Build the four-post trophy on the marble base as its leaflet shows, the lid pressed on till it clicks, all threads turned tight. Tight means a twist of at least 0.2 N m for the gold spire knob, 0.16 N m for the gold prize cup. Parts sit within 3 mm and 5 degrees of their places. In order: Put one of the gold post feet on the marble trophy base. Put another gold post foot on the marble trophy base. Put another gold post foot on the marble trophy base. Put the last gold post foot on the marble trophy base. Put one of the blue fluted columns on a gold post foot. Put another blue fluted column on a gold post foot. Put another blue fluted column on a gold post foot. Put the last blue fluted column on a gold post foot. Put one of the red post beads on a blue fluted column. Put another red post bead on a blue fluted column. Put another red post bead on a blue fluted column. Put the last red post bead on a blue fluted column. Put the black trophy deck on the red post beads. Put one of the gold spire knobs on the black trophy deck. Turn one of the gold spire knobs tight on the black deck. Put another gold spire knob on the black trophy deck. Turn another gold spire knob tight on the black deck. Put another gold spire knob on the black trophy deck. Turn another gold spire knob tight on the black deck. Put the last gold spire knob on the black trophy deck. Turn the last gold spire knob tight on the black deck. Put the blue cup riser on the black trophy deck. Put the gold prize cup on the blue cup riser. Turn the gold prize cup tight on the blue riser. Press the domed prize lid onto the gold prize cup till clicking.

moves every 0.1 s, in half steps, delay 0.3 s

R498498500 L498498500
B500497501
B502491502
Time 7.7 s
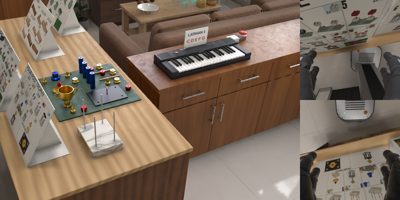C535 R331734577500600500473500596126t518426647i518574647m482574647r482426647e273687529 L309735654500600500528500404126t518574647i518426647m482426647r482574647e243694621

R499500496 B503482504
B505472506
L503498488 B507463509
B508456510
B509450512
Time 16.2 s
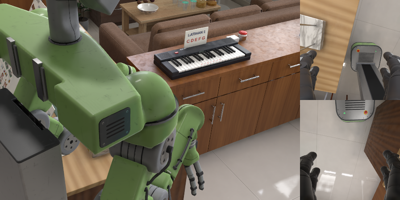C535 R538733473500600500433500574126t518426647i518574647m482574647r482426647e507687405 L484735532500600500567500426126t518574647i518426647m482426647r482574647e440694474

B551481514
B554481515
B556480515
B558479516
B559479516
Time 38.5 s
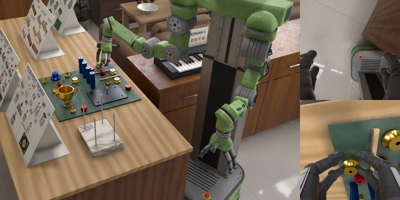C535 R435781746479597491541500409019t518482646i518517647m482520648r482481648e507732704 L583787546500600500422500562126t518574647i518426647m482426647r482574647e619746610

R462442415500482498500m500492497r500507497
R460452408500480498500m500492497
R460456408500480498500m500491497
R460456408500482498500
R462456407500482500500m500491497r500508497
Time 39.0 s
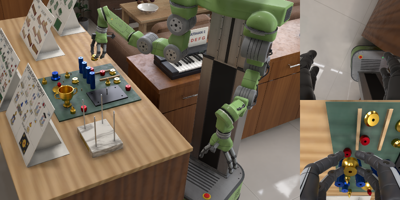C535 R428763729482598490553501415019t518482646i518517647m482519647r482481647e502724698 L584787546500600500422500562126t518574647i518426647m482426647r482574647e619746610

R467458404500480500500
R471458403500480500500r500509497
R476460402500480500500
R480462401498480500500m500490496
R482464399498480500500r500510497
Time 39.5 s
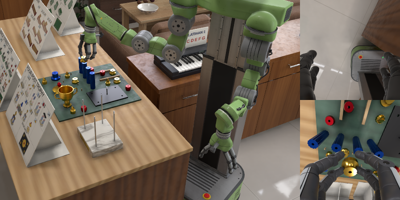C535 R417752703485598488568501426019t518482646i518517647m482519647r482481647e495716689 L583787546500600500422500562126t518574647i518426647m482426647r482574647e619746610

R487466396500480500500
R494466396500480500500
R500468395498480500500m500490497r500511497
R502470396498478500500
R506474395498478500500m500489497e492472455
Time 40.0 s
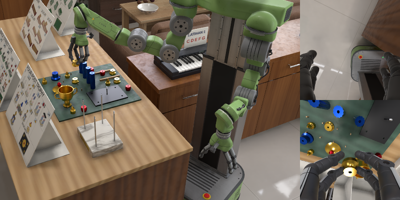C535 R412742675489598486581501441019t518482646i518517647m482519646r482481647e489710678 L583787546500600500422500562126t518574647i518426647m482426647r482574647e619746610

R510476394498480500500e500466457 Le500498500
R516476395498480500500r500512497
R520480396498478501500
R525480395498478501500m500488496
R530482396498478500500r500512496
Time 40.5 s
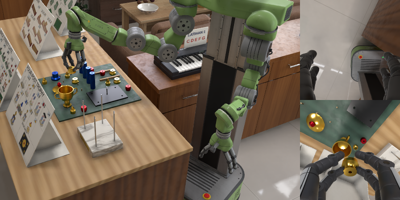C535 R413735645493598484591499458019t518482646i518517647m482519647r482481647e488702665 L583787545500600500422500562126t518574647i518426647m482426647r482574647e619745610

R536486398498480500500
R540488398498480501500
R546490402498478501500m500487496r500513495
R549492403498478501500
R553494404496480501500
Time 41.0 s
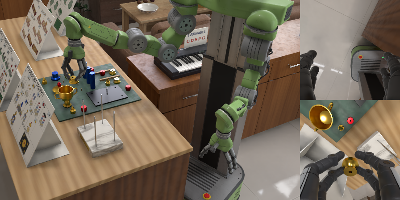C535 R420731616496598482597499477019t518482646i518517647m482519647r482481647e489699652 L583787545500600500422500562126t518574647i518426647m482426647r482574647e619746610

R555496406496480499500m500486495
R558498409496480499500r500513495
R558500409496480501500
R558504409498480501500
R555508414498480501500m500485495
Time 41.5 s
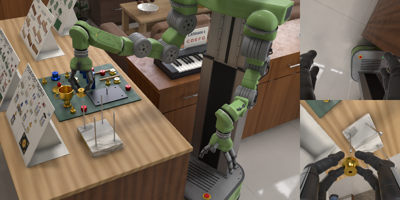C535 R434730589500598480600499497019t518482646i518517647m482519647r482482647e494700640 L584787545500600500422500562126t518574647i518426647m482426647r482574647e619746611

R542520436496486501500
R525530463496492501500m500485494e510518484 Le499502498
R511522486498496500500
Rm500484494
R501498502r500514494
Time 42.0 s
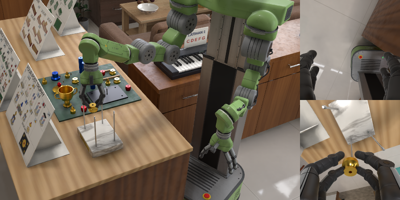C535 R448734567503598478599500513019t518482646i518517647m482519647r482482647e498702631 L584787545500600500422500562126t518574647i518426647m482426647r482574647e619746611

hold
Rr500515494
hold
hold
R503498505m500484494
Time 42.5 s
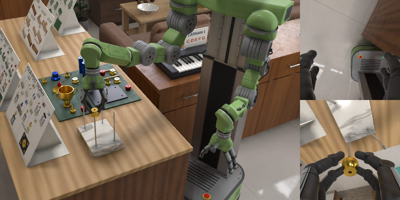C535 R448736566503597477599500515019t518482646i518517647m482518647r482481646e498703631 L584787545500600500422500562126t518574647i518426647m482426647r482574647e619746610

Rr500516494
hold
hold
R500498502
R495500503m500483494
R495502503r500517495
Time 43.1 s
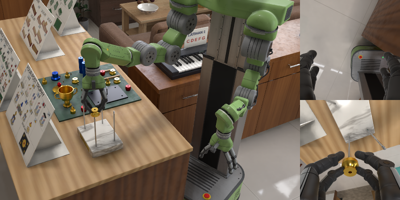C535 R449736567503597477599500515019t518482646i518517647m482518647r482481646e498703631 L584787545500600500422500562126t518574647i518426647m482426647r482574647e619746610

R499504504500500502500
R501506502
R503508503
R501508502r500518494
R501510502r500518493
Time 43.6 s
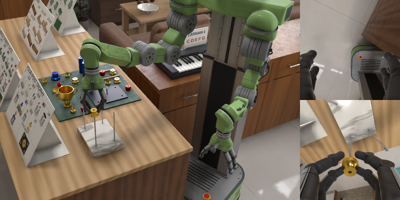C535 R447737567502597477599501515019t518482646i518517647m482518647r482481647e498704631 L584787545500600500422500562126t518574647i518426647m482426647r482574647e619746610

R502510500
R502510500m500482494
R501510502
hold
Rr500518493
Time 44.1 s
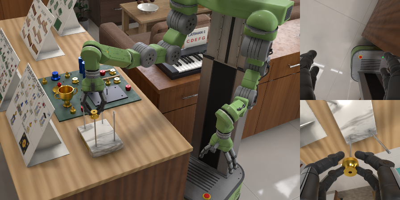C535 R448739567502597477599501515019t518482646i518517647m482518647r482482647e498705631 L584787545500600500422500562126t518574647i518426647m482426647r482574647e619746610

hold
hold
R502500500
R502490500m500481493
R502482500
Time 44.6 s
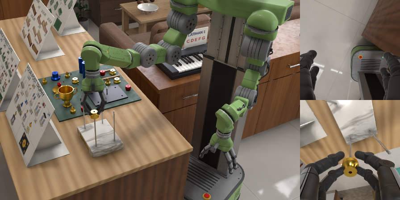C535 R448739567502597477599501515019t518482646i518517647m482519647r482482647e498706632 L584787545500600500422500562126t518574647i518426647m482426647r482574647e619746610

R502478500
R503484503m500480493r500518493
hold
Rm500480492
hold
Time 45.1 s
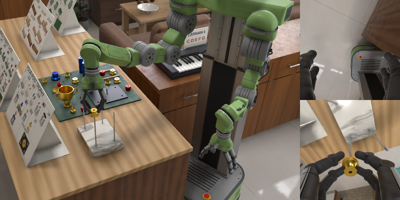C535 R448736567502597477599501514019t518482646i518517647m482519647r482482647e498703631 L584787545500600500422500562126t518574647i518426647m482426647r482574647e619746610

hold
R500502500m500479492
R500506500500500498500
R502508500
R501510502m500479491r500519493
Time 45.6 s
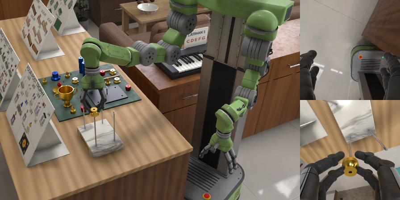C535 R447736567502597477599501515019t518482646i518517647m482519647r482482647e498703631 L584787545500600500422500562126t518574647i518426647m482426647r482574647e619746610

R501510502
R501510502
R501510502m500479491
R502508500
R502504500
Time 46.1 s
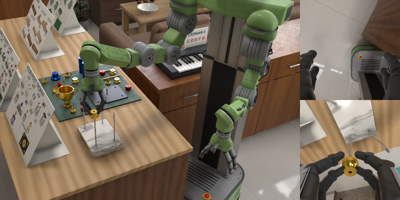C535 R447739567503597478599500515019t518482646i518517647m482518647r482482647e498705631 L584787545500600500422500562126t518574647i518426647m482426647r482574647e619746610

Rr500520492
Rm500479491
hold
R501502502
R501522502m500478491
R501544502
